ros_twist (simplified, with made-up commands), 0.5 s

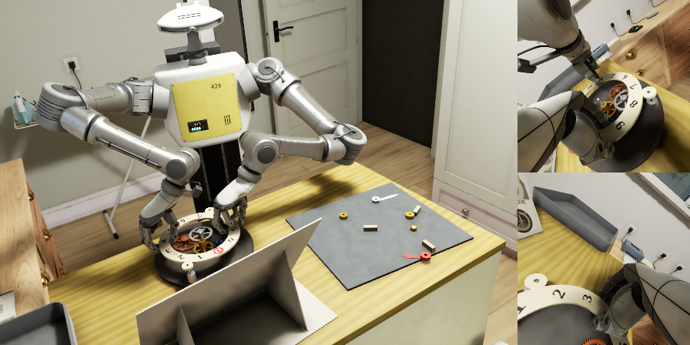R 562 -221 69, 0 1 -100, 23 -97 -1, 25, tips 15 29 134, 26 71 135, 7 68 136, -11 46 60. L 551 -27 68, 0 0 -100, -23 97 0, 25, tips 15 -29 134, 25 -68 135, 7 -73 135, -11 -47 60. Base. Camera 1544 -125 762, -86 17 -48, 25 96 -11

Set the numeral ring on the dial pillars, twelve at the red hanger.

right_twist: {linear: {x: 0.003, y: 0.005, z: -0.017}, angular: {x: 0.00, y: 0.00, z: 0.00}}
right_gripper: {position: 0.010}
right_thumb: {thumb_x: 0.000, thumb_y: 0.000, thumb_z: 0.000}
right_index: {index_x: 0.000, index_y: 0.000, index_z: 0.000}
right_middle: {middle_x: 0.000, middle_y: 0.000, middle_z: 0.000}
right_ring: {ring_x: 0.000, ring_y: 0.000, ring_z: 0.000}
left_twist: {linear: {x: 0.003, y: 0.007, z: -0.018}, angular: {x: 0.00, y: 0.00, z: 0.00}}
left_gripper: {position: 0.010}
left_thumb: {thumb_x: -0.001, thumb_y: 0.000, thumb_z: 0.000}
left_index: {index_x: 0.000, index_y: 0.000, index_z: 0.000}
left_middle: {middle_x: 0.000, middle_y: 0.000, middle_z: 0.000}
left_ring: {ring_x: 0.000, ring_y: 0.000, ring_z: 0.000}
cmd_vel: {linear: {x: 0.000, y: 0.000}, angular: {z: 0.000}}
